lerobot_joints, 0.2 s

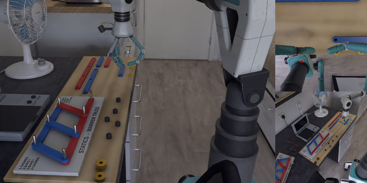R joints 114 89 -115 129 -95 83 -5, 345 -333 57, 0 1 -100, -70 -71 -1, 31, tips 0 -22 167, 19 12 167, -19 11 167. Torso joints 256. Base. Camera 495 778 513, -16 -88 -44, -98 19 0
{"j1.pos": 114.0, "j2.pos": 88.9, "j3.pos": -114.7, "j4.pos": 129.1, "j5.pos": -94.5, "j6.pos": 83.4, "j7.pos": -5.2, "grip.pos": 18, "thumb_x.pos": 0.0, "thumb_y.pos": -22.3, "thumb_z.pos": 167.4, "index_x.pos": 18.6, "index_y.pos": 11.5, "index_z.pos": 167.0, "middle_x.pos": -19.0, "middle_y.pos": 11.2, "middle_z.pos": 167.0, "t1.pos": 256.0, "forward.pos": 0.0, "left.pos": 0.0, "turn_left.pos": 0.0}

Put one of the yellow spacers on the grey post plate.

{"j1.pos": 114.0, "j2.pos": 97.7, "j3.pos": -115.4, "j4.pos": 130.3, "j5.pos": -97.3, "j6.pos": 84.9, "j7.pos": -12.2, "grip.pos": 18, "thumb_x.pos": 0.0, "thumb_y.pos": -22.5, "thumb_z.pos": 167.2, "index_x.pos": 18.8, "index_y.pos": 11.6, "index_z.pos": 167.1, "middle_x.pos": -19.2, "middle_y.pos": 11.1, "middle_z.pos": 166.8, "t1.pos": 255.6, "forward.pos": -0.1, "left.pos": 0.0, "turn_left.pos": 0.0}
